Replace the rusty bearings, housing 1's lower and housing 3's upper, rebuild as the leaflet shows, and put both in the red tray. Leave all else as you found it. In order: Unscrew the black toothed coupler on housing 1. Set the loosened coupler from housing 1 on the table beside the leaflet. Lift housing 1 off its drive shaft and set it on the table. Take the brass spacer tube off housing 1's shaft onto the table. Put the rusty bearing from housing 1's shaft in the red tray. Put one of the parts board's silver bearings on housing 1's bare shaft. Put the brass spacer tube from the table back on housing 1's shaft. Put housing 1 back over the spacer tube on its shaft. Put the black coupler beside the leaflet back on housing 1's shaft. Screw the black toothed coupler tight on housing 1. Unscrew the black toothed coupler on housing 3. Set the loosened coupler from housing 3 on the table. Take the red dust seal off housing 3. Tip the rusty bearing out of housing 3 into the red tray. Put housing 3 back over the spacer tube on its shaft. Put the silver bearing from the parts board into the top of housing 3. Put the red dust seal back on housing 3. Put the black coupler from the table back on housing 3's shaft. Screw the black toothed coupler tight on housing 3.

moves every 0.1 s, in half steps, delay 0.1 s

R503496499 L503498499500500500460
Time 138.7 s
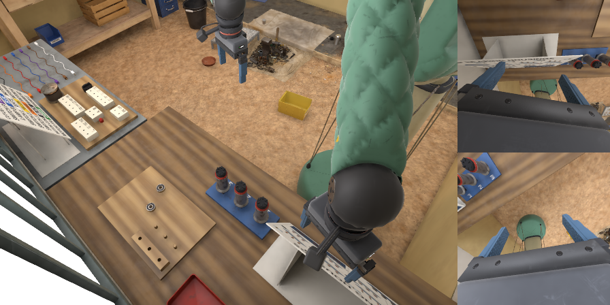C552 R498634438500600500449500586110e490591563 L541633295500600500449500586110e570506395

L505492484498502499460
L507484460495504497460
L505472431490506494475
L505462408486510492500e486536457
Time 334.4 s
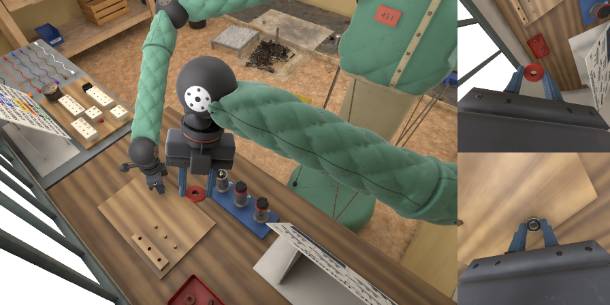C552 R429715381500600500472500596030e452607495 L479614316481595474598521503039e607599300

R503494500498500501490
R501478502
R503460500
R503444500
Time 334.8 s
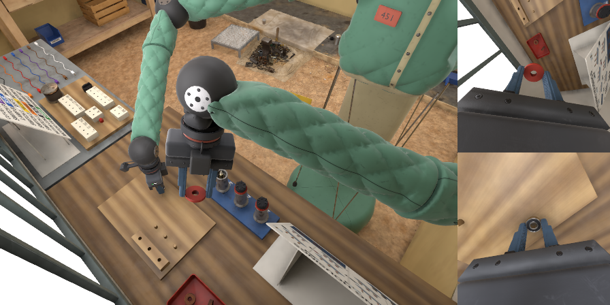C552 R429713381500600500472500596030e452607496 L479614316481595474598521503039e608599300

R503444500
R504460502
hold
hold
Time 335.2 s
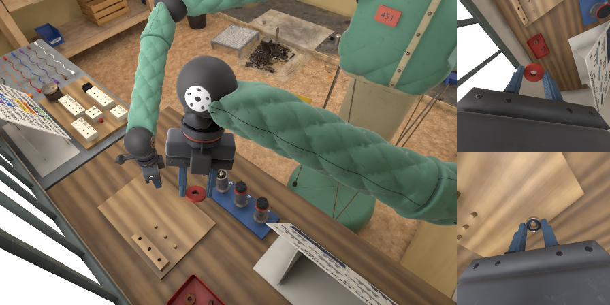C552 R429703381500600500472500596030e451603498 L479614316481595474598521503039e608599300

hold
hold
R514488498
R530478499502502499500
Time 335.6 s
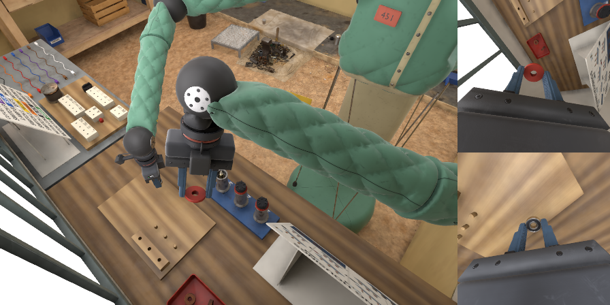C552 R429703381500600500472500596030e451603499 L479614316481595474598521503039e608599300

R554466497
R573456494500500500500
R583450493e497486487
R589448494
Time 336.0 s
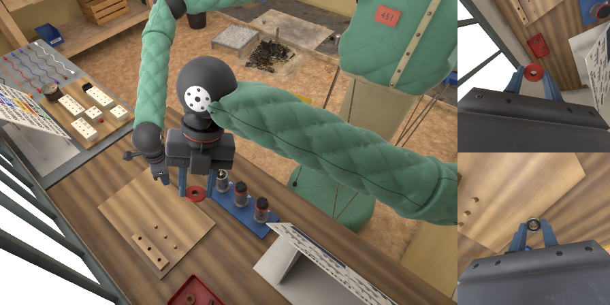C552 R439697380500600500473500596030e451601500 L479614316481595474598521503039e608599300

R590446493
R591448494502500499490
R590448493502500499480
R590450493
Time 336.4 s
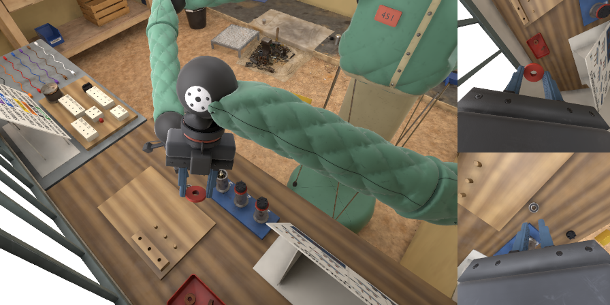C552 R461685378500600500473500596017e451596500 L479614316481595474598521503039e607599300

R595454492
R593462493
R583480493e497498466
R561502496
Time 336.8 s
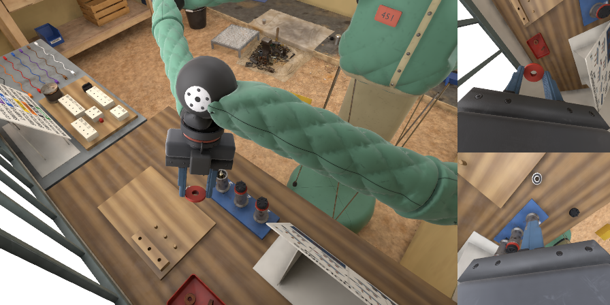C552 R480677377500600500473500596000e450595496 L479614316481595474598521503039e607599300

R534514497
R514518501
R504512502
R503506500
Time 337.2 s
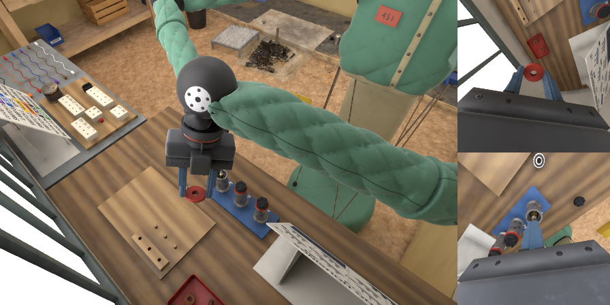C552 R486680376500600501473499596000e450597494 L479614316481595474598521503039e607599300

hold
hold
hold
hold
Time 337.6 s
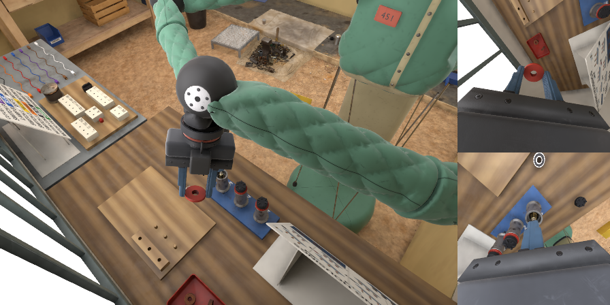C552 R486681376500600501473500596000e450597494 L479614316481595474598521503039e607599300

hold
R487486503498496501540
R467478504498492501540
R443498506500486500540
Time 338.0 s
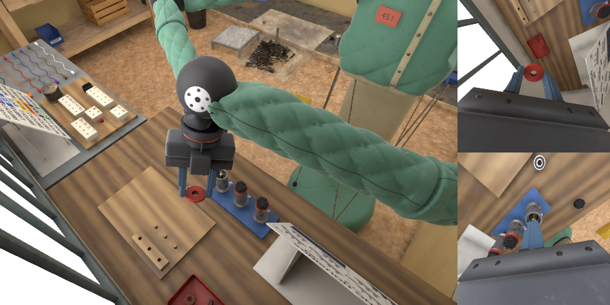C552 R482679376500600500470500595008e450596496 L479614316481595474598521503039e607599300

R423526507500480500538
R415548508500476500500
R421556508498474501500 L503498500
R433564507498474501500
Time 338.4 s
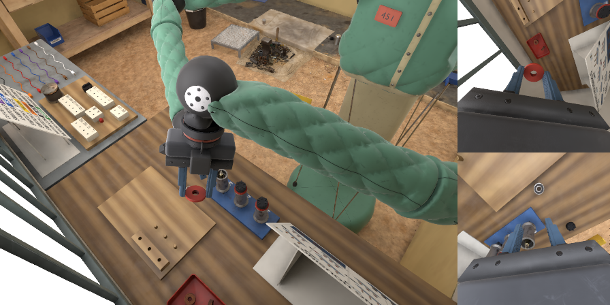C552 R465688378500600500454500589046e451598499 L479614316481595474598521503039e607599300

R443570506501476502500e502522480
R463570505501482502500
R481562503498488501500
R494544502498494501500
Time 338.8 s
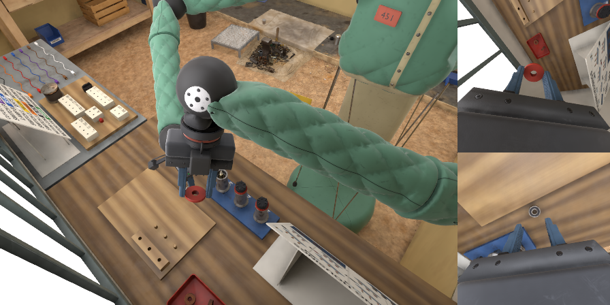C552 R455704379500600500442500582046e451602497 L479614316481595474598521503039e607599300

R501524502
R503510500
R503502500
hold
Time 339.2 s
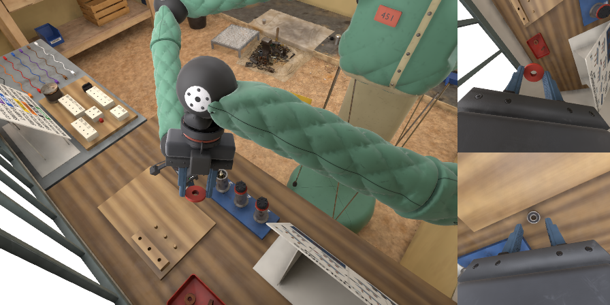C552 R455708379500600500442500581046e451604497 L479614316481595474598521503039e607599300

R503498500
hold
hold
hold
R503512500
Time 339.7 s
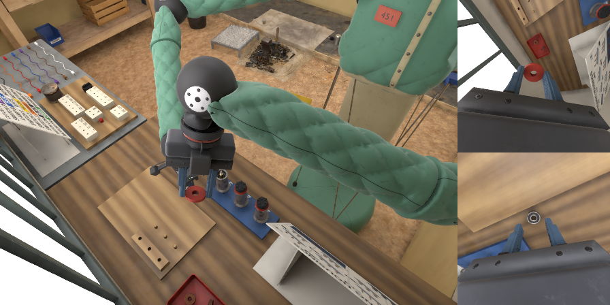C552 R455708379500600500442500581046e452604497 L479614316481595474598521503039e607599300

R502528499
R503534500
R503528500
R503520500
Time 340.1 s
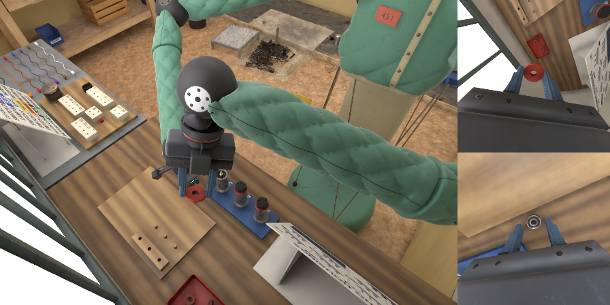C552 R455714379500600500442500581046e452607495 L479614316481595474598521503039e607599300

R503512500
R504504502
hold
hold
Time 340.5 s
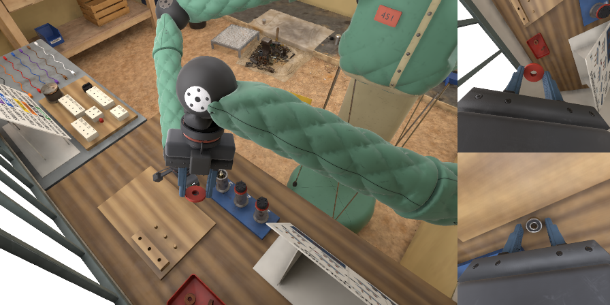C552 R455717379500600500442500581046e452609495 L479614316481595474598521503039e607599300

R503496500501500502460
R503496500500500500460
R503496500500500500460
R501496502500500500460
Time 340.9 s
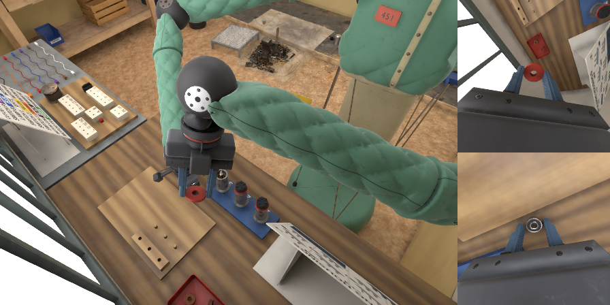C552 R455717379500600500442500581031e452609494 L479614316481595474598521503039e607599300

hold
hold
R503494500
R503478500
R503460500
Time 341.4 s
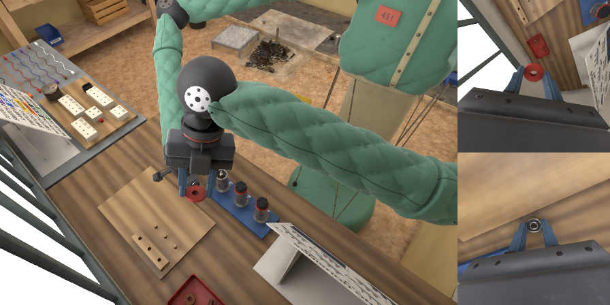C552 R455715379500600500442500581030e452608495 L479614316481595474598521503039e607599300

R503446500
R503444500e496480493
R503462500
R503484500
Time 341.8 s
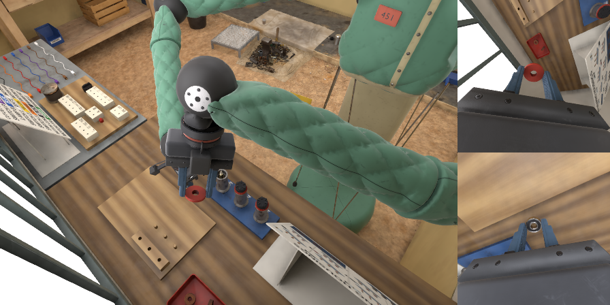C552 R455706379500600500442500581030e451604497 L479614316481595474598521503039e607599300

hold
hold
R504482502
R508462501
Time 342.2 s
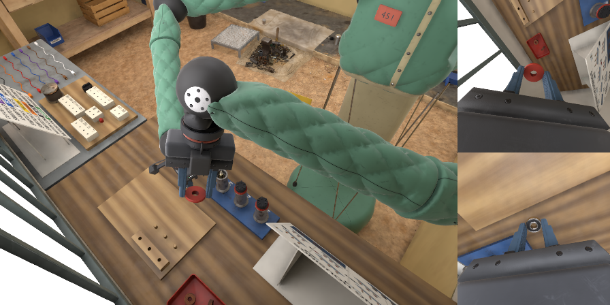C552 R455706379500600500442500581030e451603497 L479614316481595474598521503039e607599300

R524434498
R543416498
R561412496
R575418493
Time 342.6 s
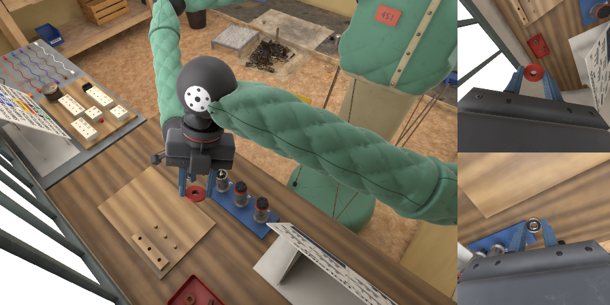C552 R461691378500600499442500581029e451599499 L479614316481595474598521503039e608599300

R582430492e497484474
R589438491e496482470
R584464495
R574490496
